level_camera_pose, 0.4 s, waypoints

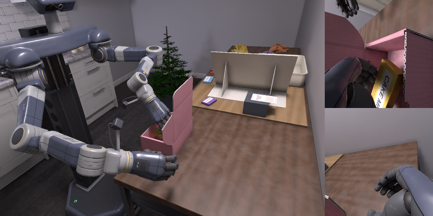R -24 459 494, 40 54 74, 88 0 -48, 37, tips 15 21 124, 21 73 126, 4 73 125, -13 73 122, -27 75 110. L -20 515 732, 45 88 17, -29 -4 96, 56, tips 16 -11 124, 21 -84 125, 4 -80 125, -12 -76 121, -28 -78 109. Base. Camera 587, -4 49 87, 100 8 0
R494615373540554574588500452037t500500500i500500500m500500500r500500500l500500500 L495629433545588517471496596056t500500500i500500500m500500500r500500500l500500500 B500500500

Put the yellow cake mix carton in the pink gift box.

R494615373540555574588500452037t501499501l500501500 L495641433545588516471497596041t500485499i500509499m500504500
